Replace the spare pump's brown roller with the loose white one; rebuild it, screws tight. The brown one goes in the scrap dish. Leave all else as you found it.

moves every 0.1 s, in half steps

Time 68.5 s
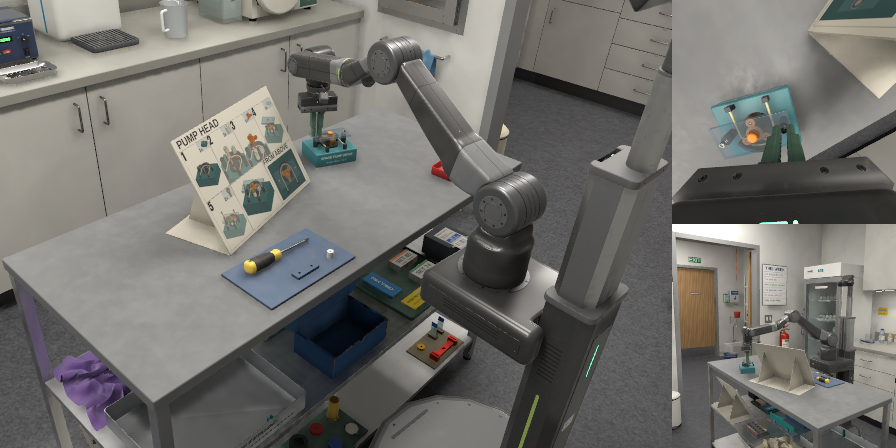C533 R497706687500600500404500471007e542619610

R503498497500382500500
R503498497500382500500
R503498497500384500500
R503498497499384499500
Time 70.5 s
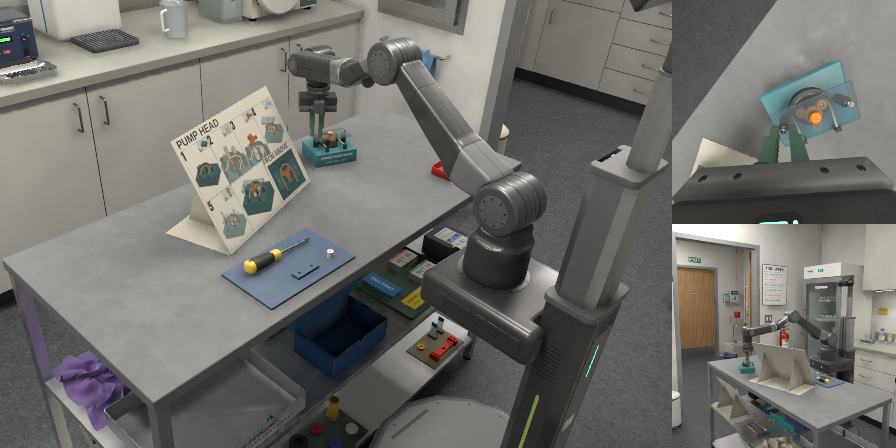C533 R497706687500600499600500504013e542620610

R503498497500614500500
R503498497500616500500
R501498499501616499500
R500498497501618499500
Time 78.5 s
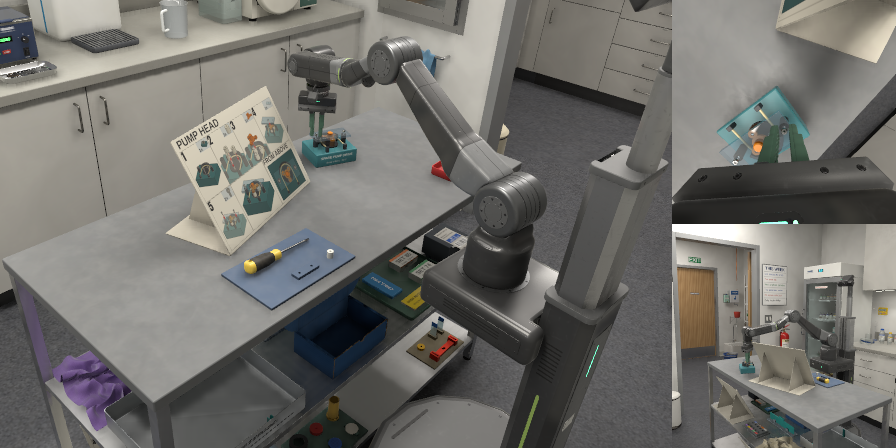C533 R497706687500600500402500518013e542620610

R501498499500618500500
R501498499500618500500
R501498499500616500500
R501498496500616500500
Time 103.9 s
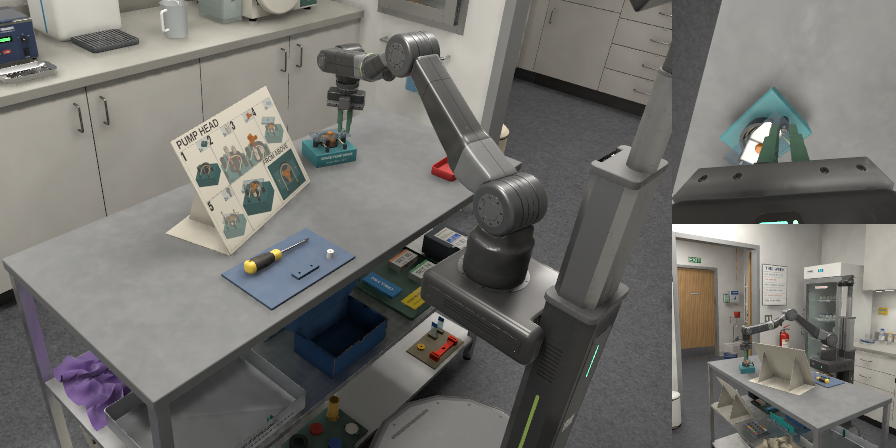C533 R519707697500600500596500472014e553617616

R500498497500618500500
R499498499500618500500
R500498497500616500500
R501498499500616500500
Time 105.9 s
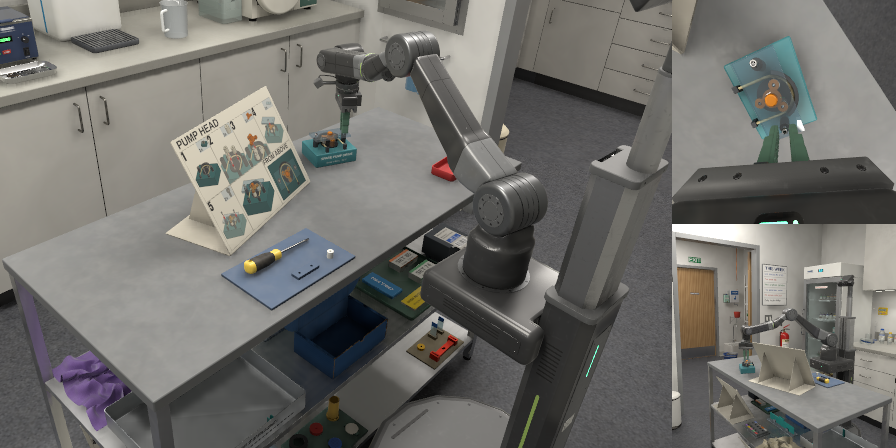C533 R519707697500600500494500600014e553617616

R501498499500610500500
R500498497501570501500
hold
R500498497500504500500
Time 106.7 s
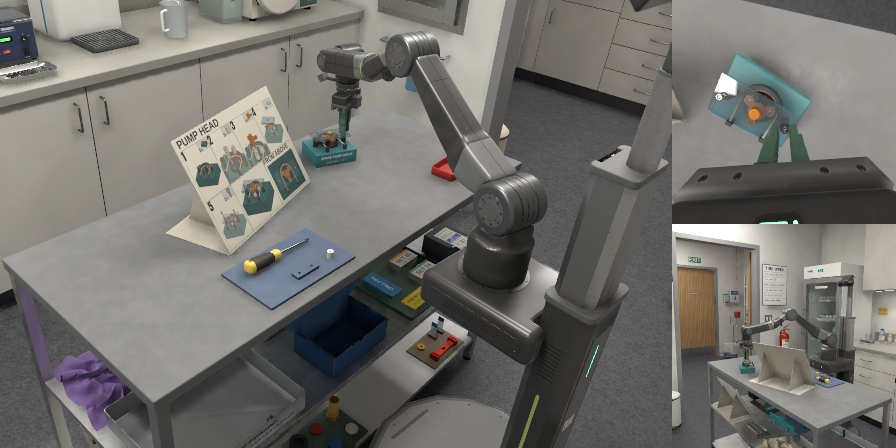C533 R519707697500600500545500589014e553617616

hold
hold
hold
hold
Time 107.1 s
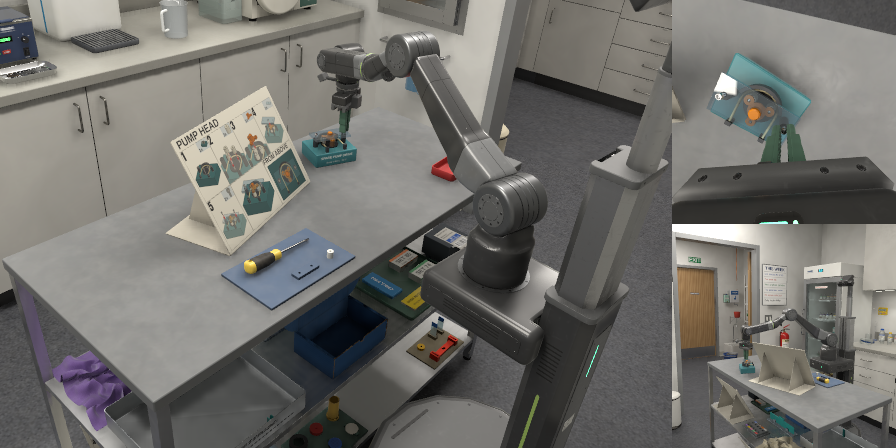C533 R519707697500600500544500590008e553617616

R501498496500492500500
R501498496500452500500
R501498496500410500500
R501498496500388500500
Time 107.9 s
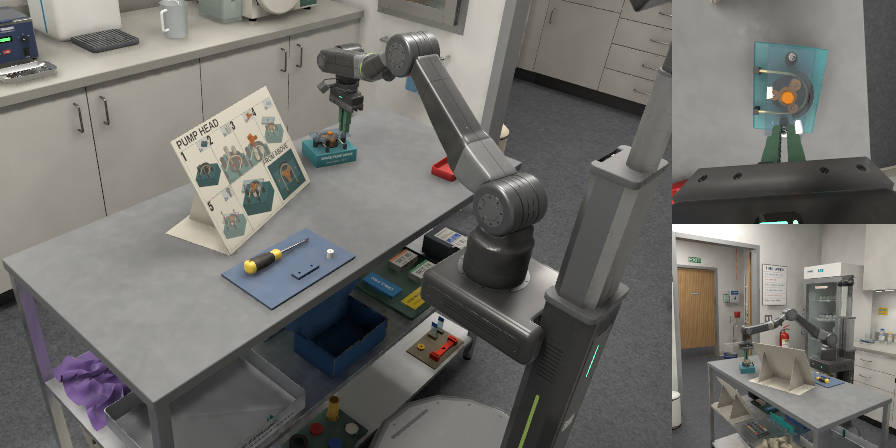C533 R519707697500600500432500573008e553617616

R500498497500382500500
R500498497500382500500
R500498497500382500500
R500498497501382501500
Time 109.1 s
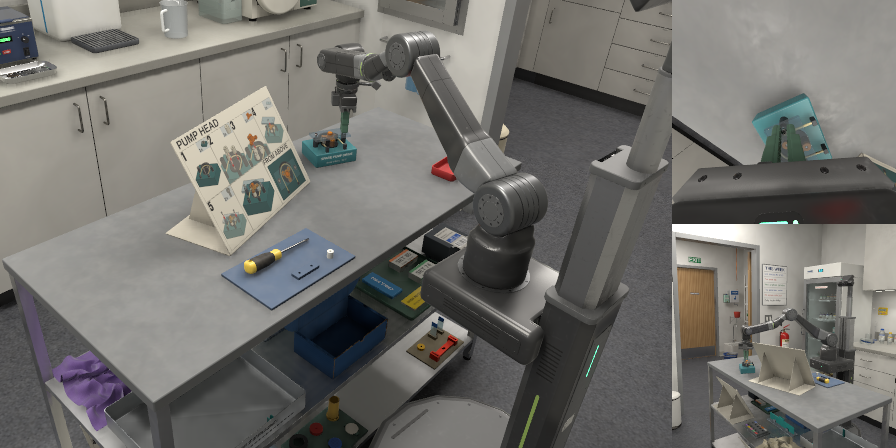C533 R519707697500600500512500401008e553617616

R500498497501382501500
R500498497501382501500
R501498496500382500500
R501498496500384500500
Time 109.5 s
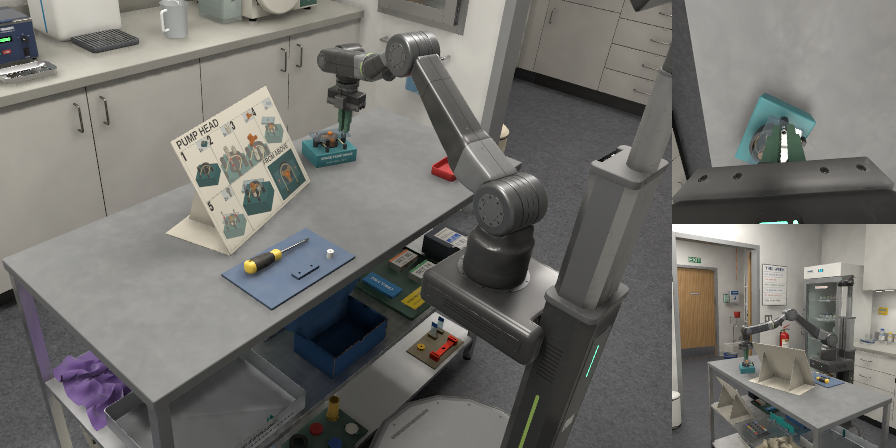C533 R519707697500600500590500456008e553617616

R501498496500392500510
R501498496500430500506
hold
hold
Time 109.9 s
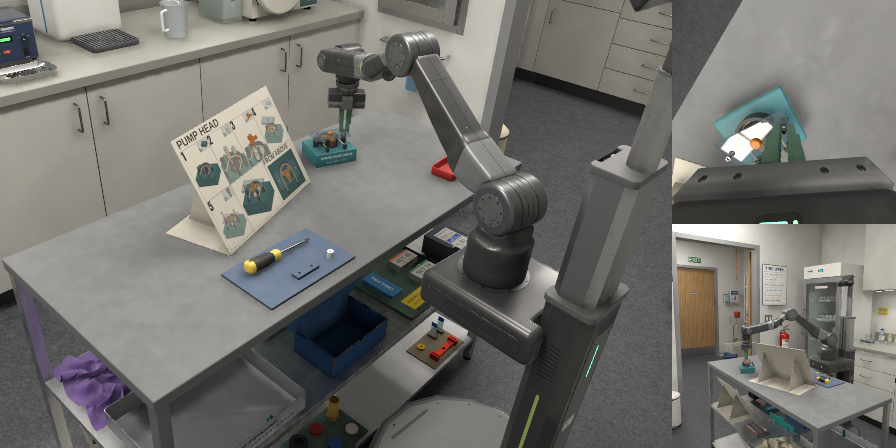C533 R519706697500600500600500506008e553617616

hold
hold
R500498500500508500500
R500498500500548500500
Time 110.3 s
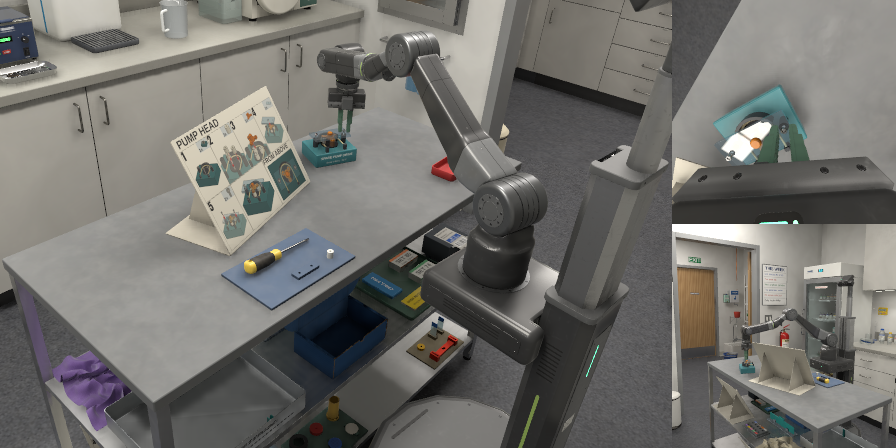C533 R519706697500600500600500504014e553617616

R500498497500592500500
R501498496500614500500
R500498497500618500500
R501498499500618500500
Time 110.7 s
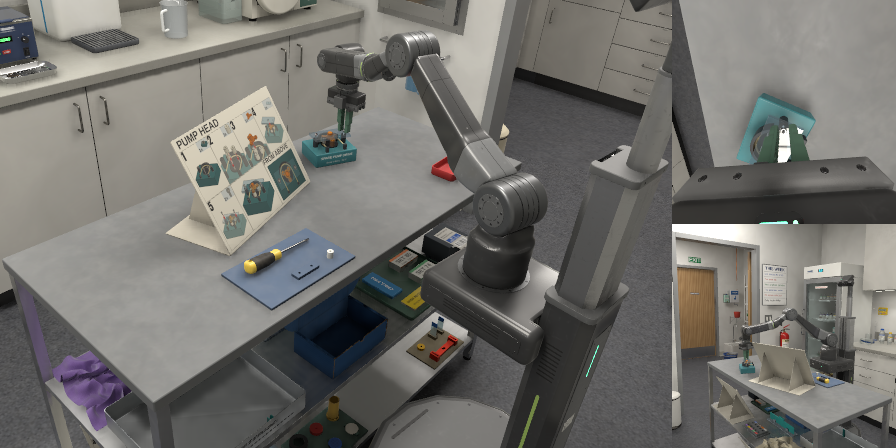C533 R519706697500600500582500442014e553617616

R501498499500616500500
R501498499500616500500
R500498497500618500500
R500498497500618500500
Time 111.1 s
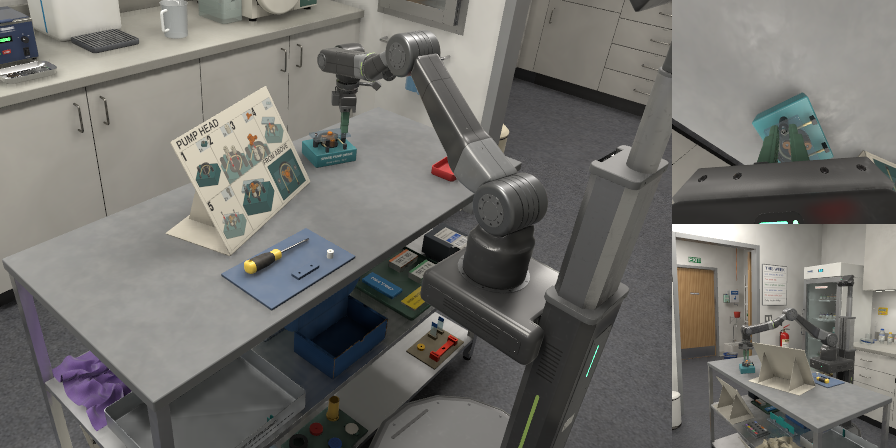C533 R519706697500600500498500400014e553617616

R500498497500618500500
R501498499500616500500
R501498499500616500500
R501498499500618500500
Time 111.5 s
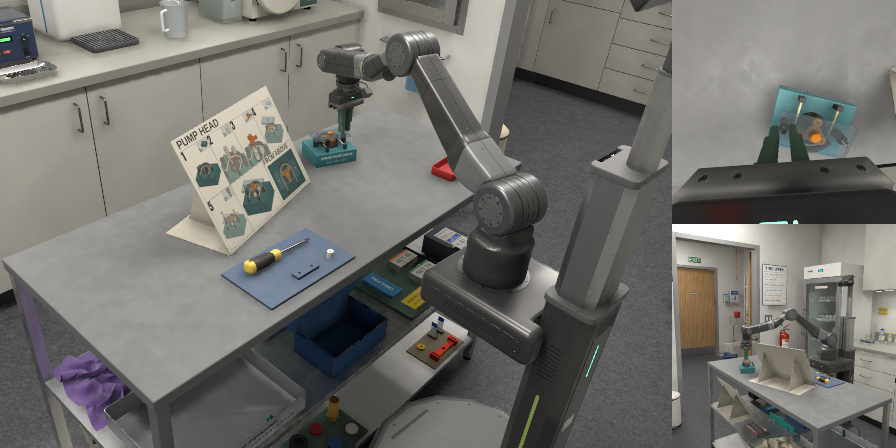C533 R519706697500600500429500429014e553617616

R500498497500618500500
R500498497500618500500
R500498497500616500500
R501498499500616500500
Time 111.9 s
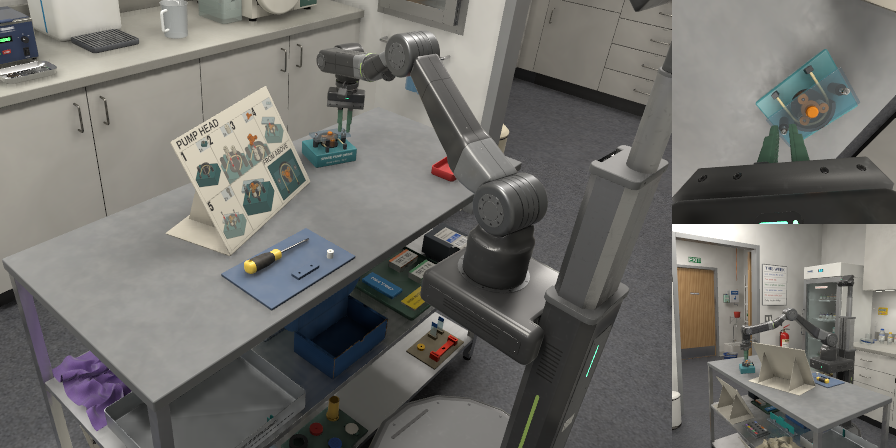C533 R519706697500600500400500509014e553617616

R501498499501618501500
R500498497501618501500
R501498496500618500500
R500498497499618501500
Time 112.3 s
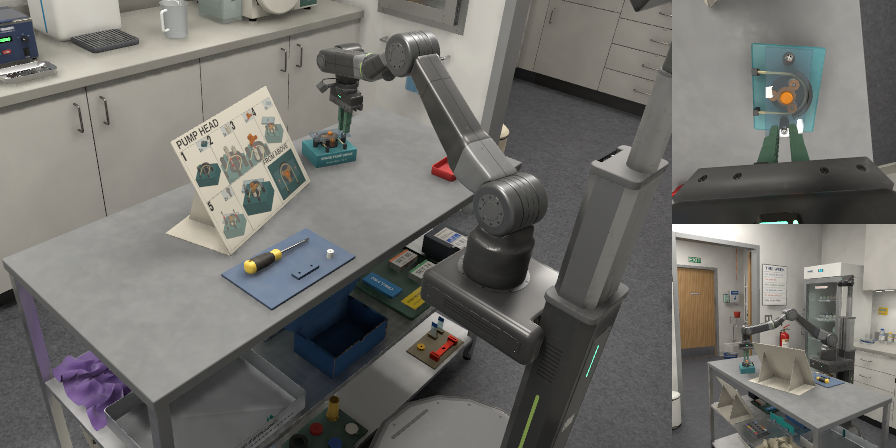C533 R519706697500600500452500588014e553617616

R501498499500616500500
R501498499500616500500
R500500497500610500486
R500498497500570500500
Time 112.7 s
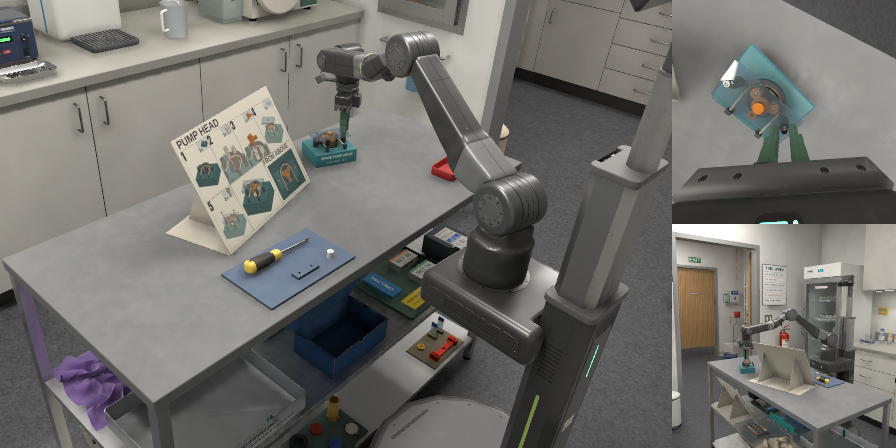C533 R519707697500600500535500594014e553617616

hold
hold
hold
hold
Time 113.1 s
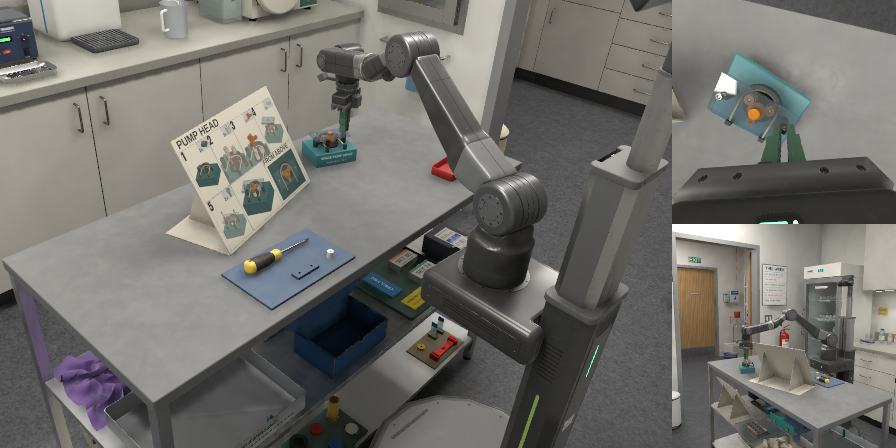C533 R519706697500600500545500590008e553617616

R500498497501492501500
R500498497501452501500
R500498497500408500500
R500498497500388500500
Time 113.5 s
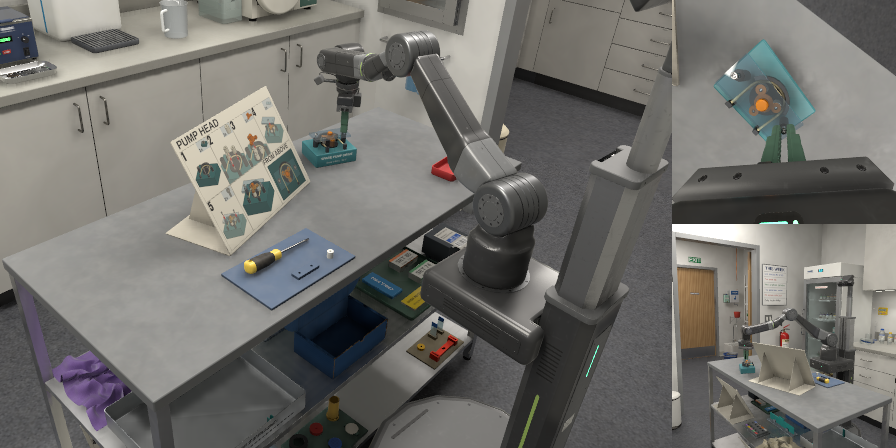C533 R519706697500600500511500599008e553617616

R500498497500384500500
R500498497500382500500
R500498497500382500500
R500498497500384500500
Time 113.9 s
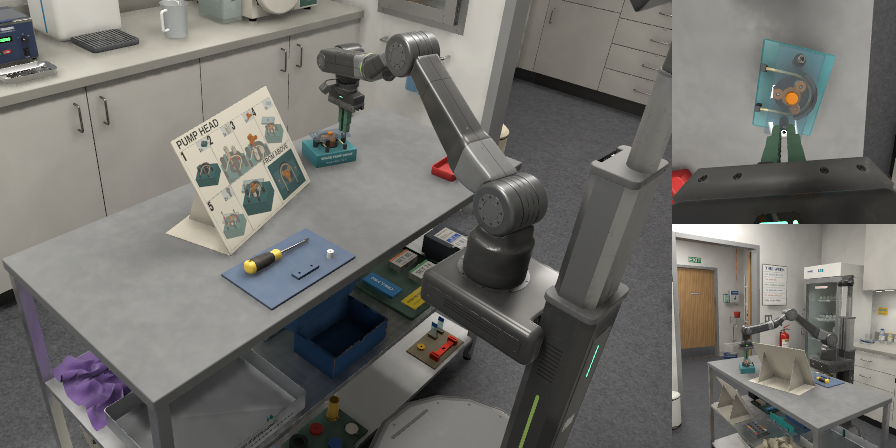C533 R519706697500600500431500573008e553617616

R500498497500384500500
R500498497500382500500
R500498497500382500500
R500498497500382500500
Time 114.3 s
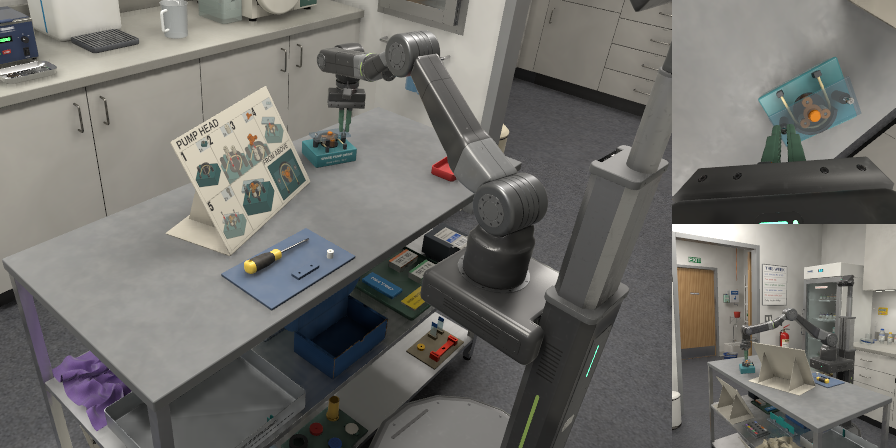C533 R519706697500600500401500483008e553617616

R500498497501382501500
R500498497501384501500
R500498497500384500500
R500498497500382500500
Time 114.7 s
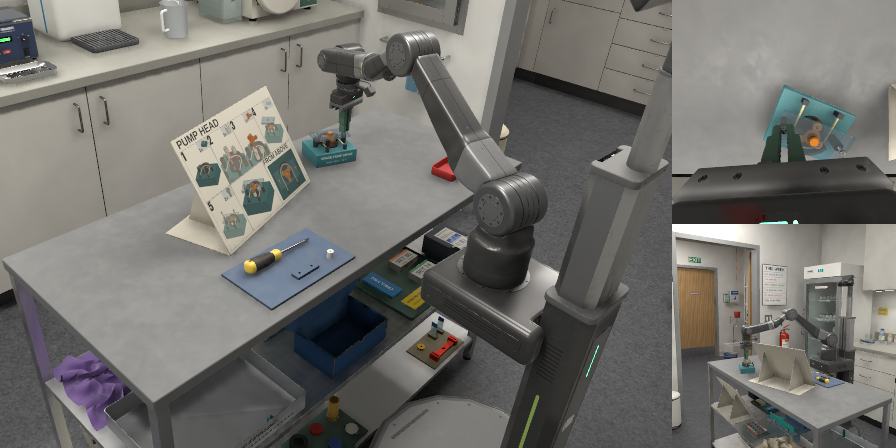C533 R519706697500600500449500414008e553617616

R500498497500382500500
R500498497500382500500
R500498497503382500500
R500498497501384501500
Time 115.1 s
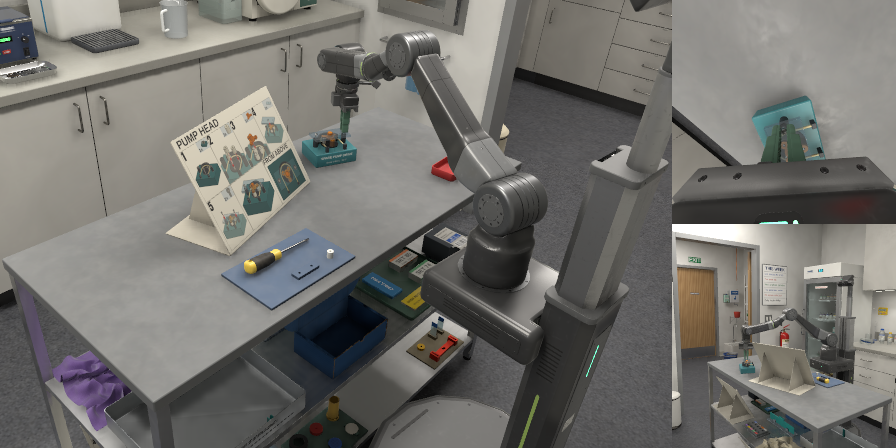C533 R519706697500600500534500406008e553617616

R500498497500384500500
R500498497500382500500
R500498497500382500500
R500498497500382500500
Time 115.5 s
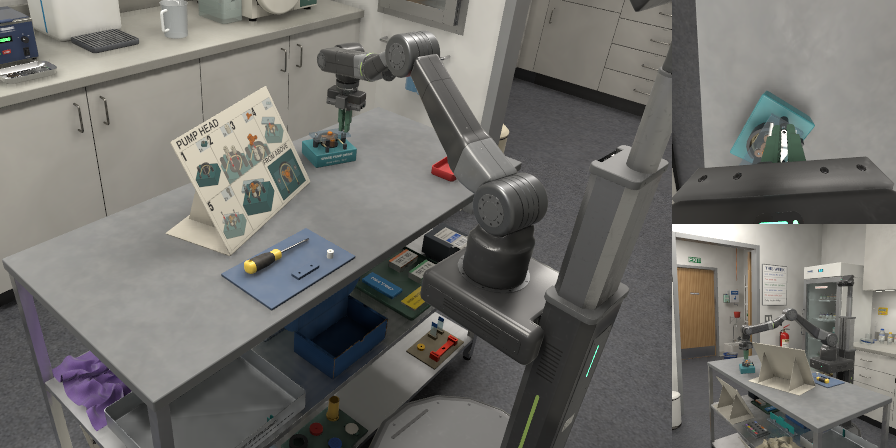C533 R519706697500600499594500465008e553617616

R500498497501390501500
R500498497501432501500
R500498497500476500500
R500498497500496500500
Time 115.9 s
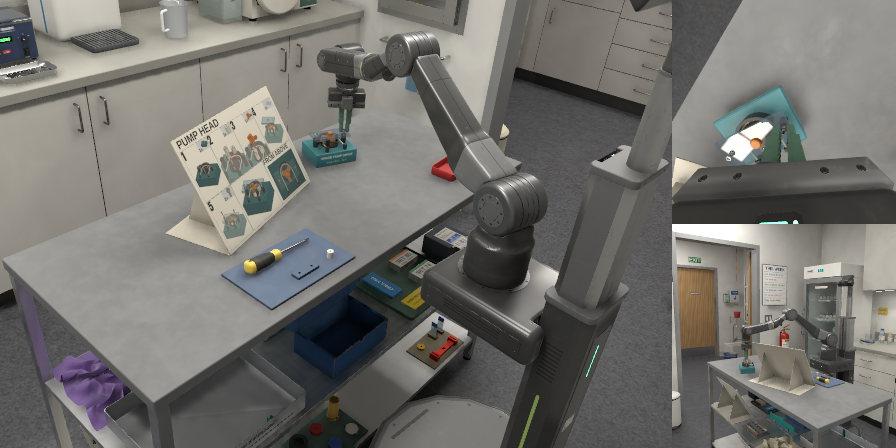C533 R519706697500600500600500506008e553617616

hold
R500498497500500500510
R500498497500500500506
hold
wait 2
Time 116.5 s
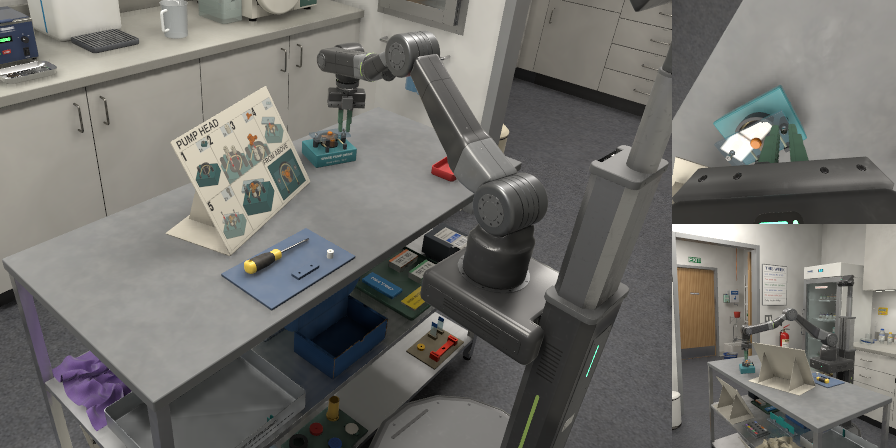C533 R519706697500600500600500507012e553617616

hold
R503498497500508500500
R503498497500548500500
R501498499500592500500
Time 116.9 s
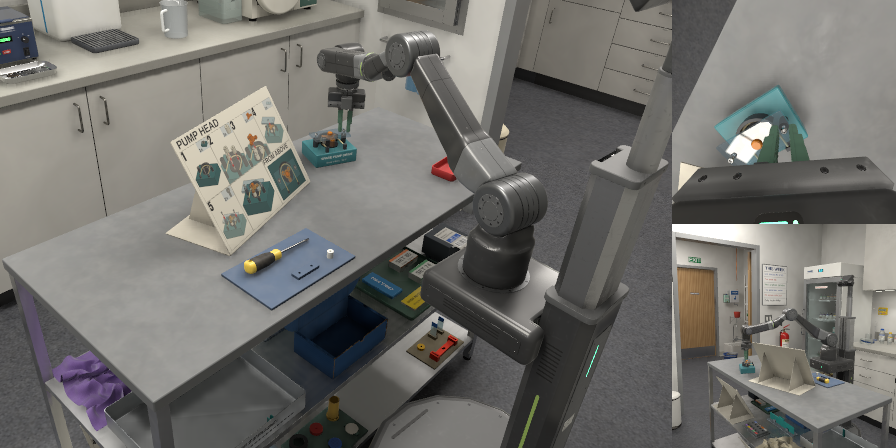C533 R519706697500600500600500492014e553617616

R500498497500614500500
R500498497500618500500
R500498497500618500500
R501498499500616500500
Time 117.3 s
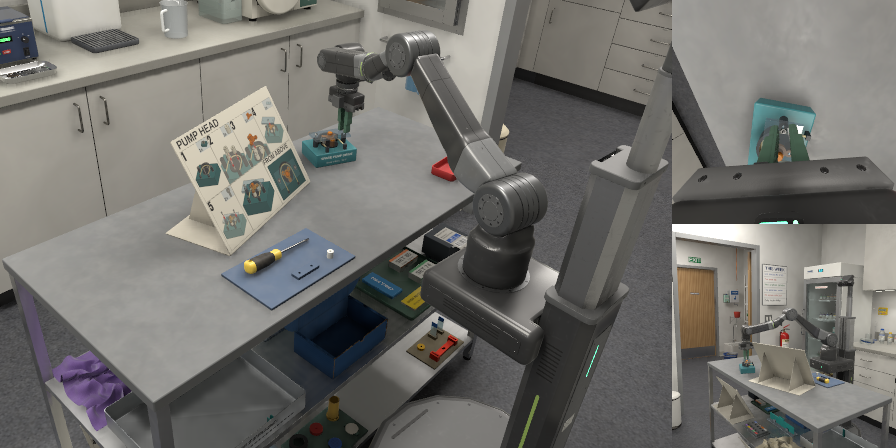C533 R519706697500600500559500419014e553617616

R501498499500616500500
R501498499500618500500
R500498497500618500500
R500498497500618500500
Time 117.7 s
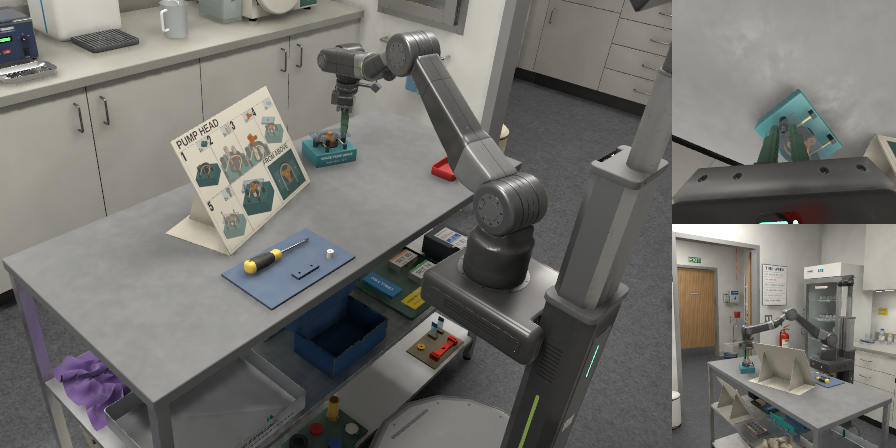C533 R519706697500600500476500403014e553617616

R500498497500618500500
R501498499500616500500
R501498499500616500500
R501498499500618500500
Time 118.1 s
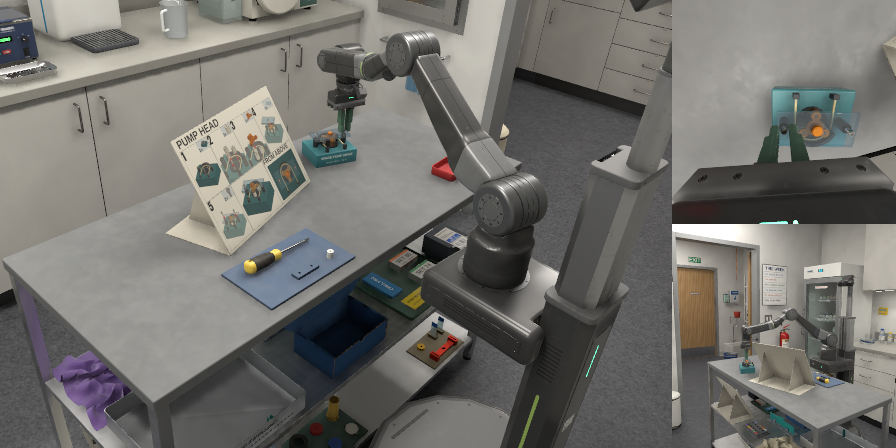C533 R519706697500600500410500456014e553617616

R500498497500618500500
R500498497500618500500
R500500497500616500500
R501500499500616500500
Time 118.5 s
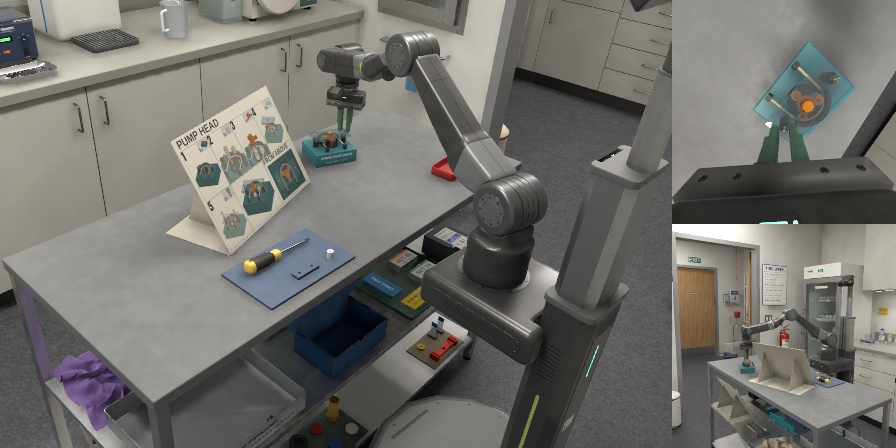C533 R519706697500600500405500531014e553617616

R501498499501618501500
R500496497501618501500
R500496497500618500500
R500498497500616500500
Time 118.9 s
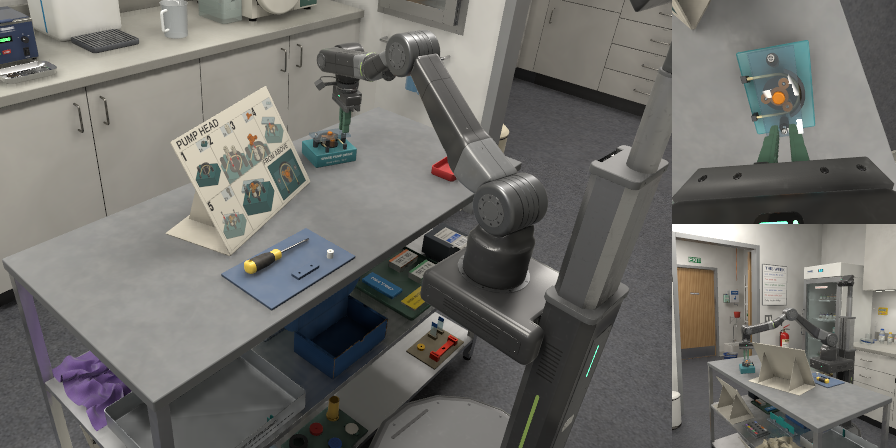C533 R519706697500600500473500596014e553617616

R501500499500616500500
R501498499500610500486
R501498499500570500500
hold
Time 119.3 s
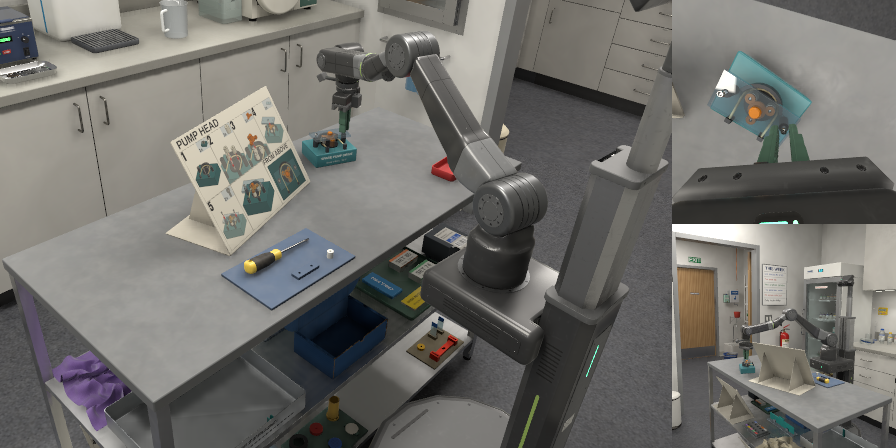C533 R519706697500600500543500590014e553617616

hold
R500498497501500501500
hold
R500498497500492500500
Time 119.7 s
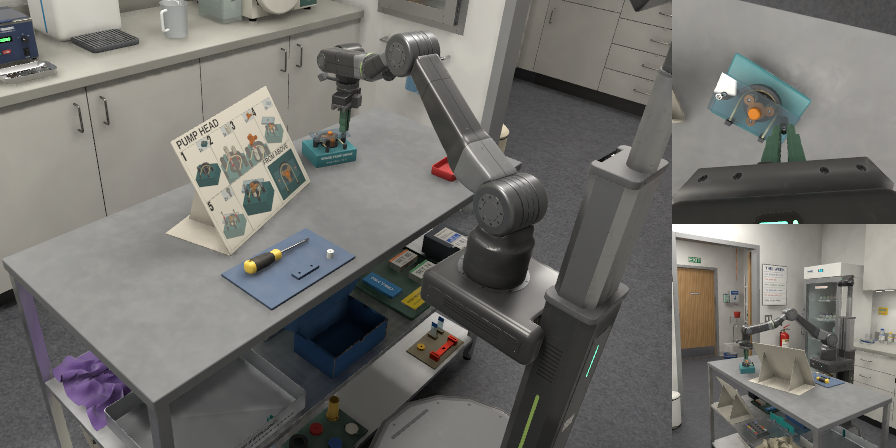C533 R519706697500600500545500589008e553617616

R500498497500452500500
R500498497500408500500
R500498497500386500500
R500498497500384500500
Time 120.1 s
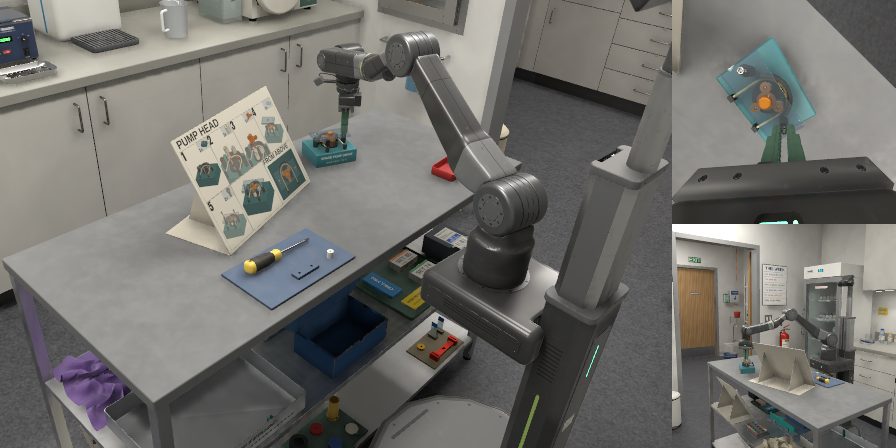C533 R519706697500600500501500600008e553617616

R500498497500384500500
R500498497500382500500
R500498497500382500500
R500498497500382500500
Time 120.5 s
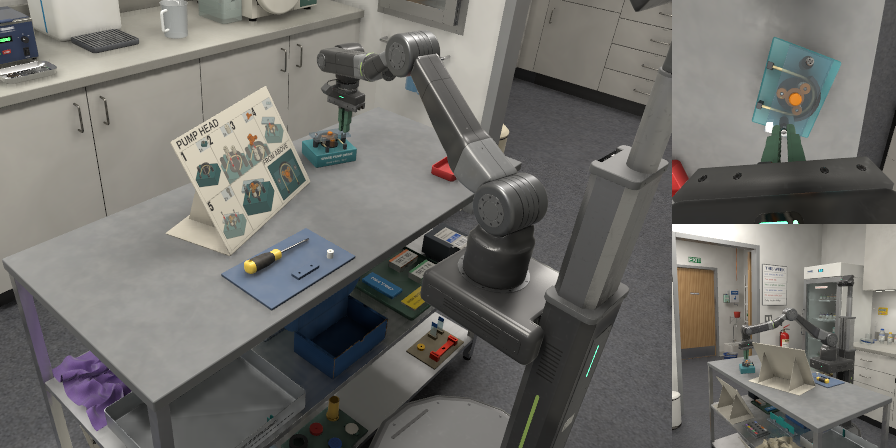C533 R519706697500600500417500556008e553617616

R500498497500382500500
R500498497500384500500
R500498497500384500500
R500498497500382500500
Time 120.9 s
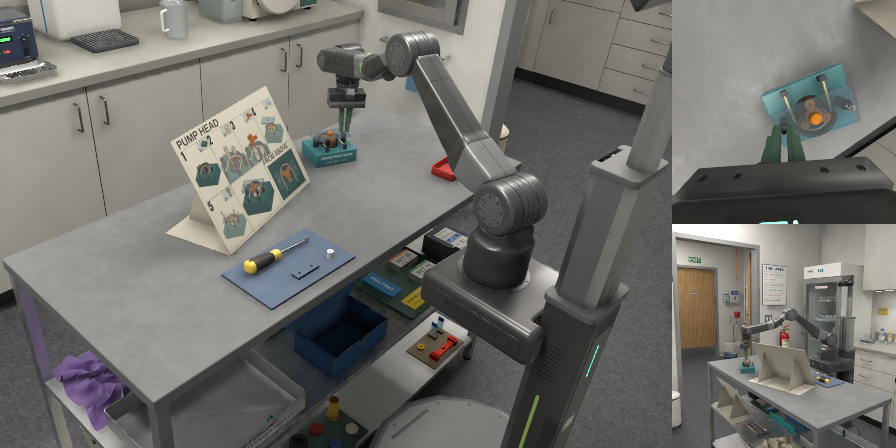C533 R519706697500600500404500473008e553617616

R500498497501382501500
R500498497501382501500
R500498497500382500500
R500498497501384499500
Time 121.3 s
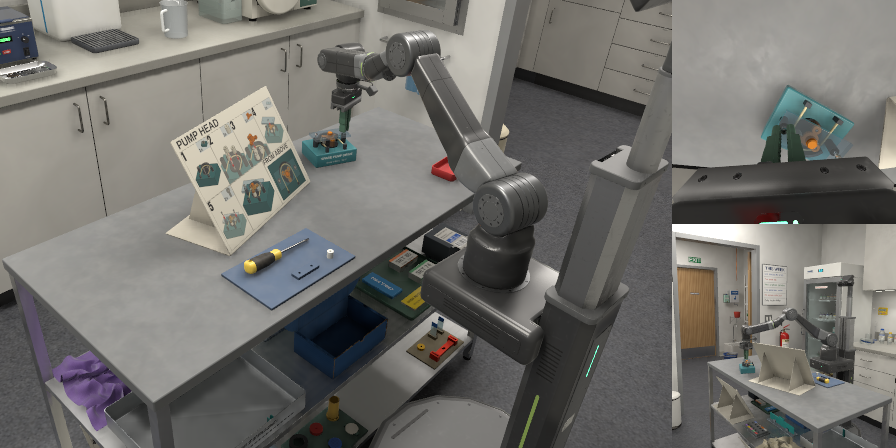C533 R519706697499600500450500414008e553617616

R500498497501384499500
R500498497500382500500
R500498497500382500500
R500498497500382500500
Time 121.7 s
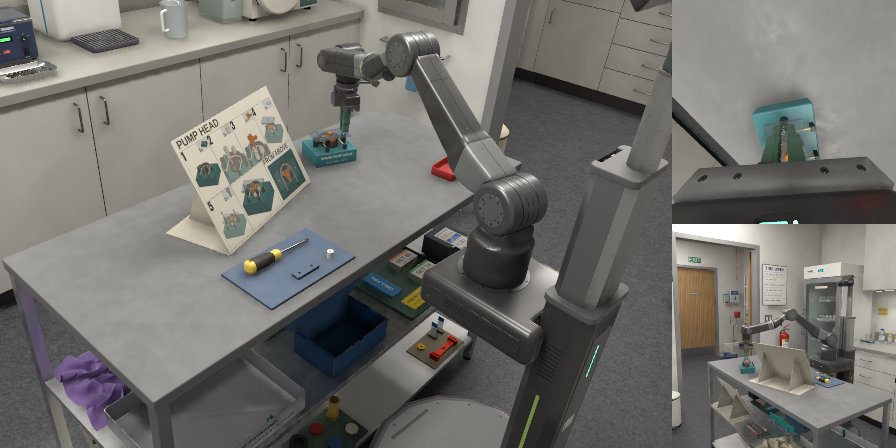C533 R519706697500600500534500406008e553617616

R500498497500382500500
R500498497501384501500
R500498497501384501500
R500498497500390500510
